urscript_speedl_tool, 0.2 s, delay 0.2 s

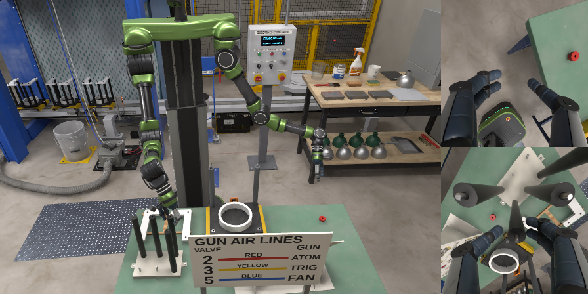R -223 956 876, 0 100 0, -76 0 65, 38, tips 0 -28 145, 12 27 146, -12 27 147. L 545 1116 1329, 16 94 -29, -42 -20 -89, 43, tips 0 31 145, 12 -30 146, -12 -30 146. Base. Camera 1221, -1 56 83, 100 2 0

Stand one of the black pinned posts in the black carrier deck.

speedl(in_tool([-0.001, 0.002, -0.003, 0.00, 0.00, 0.00]), a=5) # right
rq_move(185) # right
set_thumb([0.000, 0.019, 0.003]) # right
set_index([0.000, -0.020, 0.003]) # right
set_middle([0.000, -0.020, 0.003]) # right
speedl(in_tool([0.000, 0.000, 0.000, 0.00, 0.00, 0.00]), a=5) # left
rq_move(167) # left
set_thumb([0.000, 0.000, 0.000]) # left
set_index([0.000, 0.000, 0.000]) # left
set_middle([0.000, 0.000, 0.000]) # left
set_base([0.000, 0.000, 0.00])
